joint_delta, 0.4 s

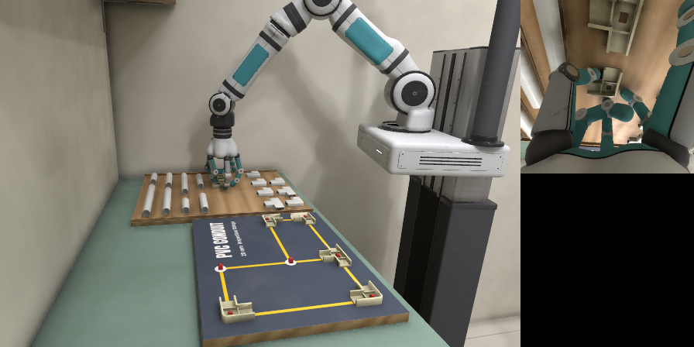R joints 7 41 101 0 38 -155, 597 -65 28, 0 0 -100, -85 53 0, 45, tips 0 -31 147, 111 -36 130, 18 25 147, -18 25 147, 20 6 93. Torso joints 728. Base. Camera 468 1034 387, 1 -96 -28, -100 -1 3

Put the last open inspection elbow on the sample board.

R500500500500499500484t500508500i501500499m495493500r505493500l500500500 B500500500
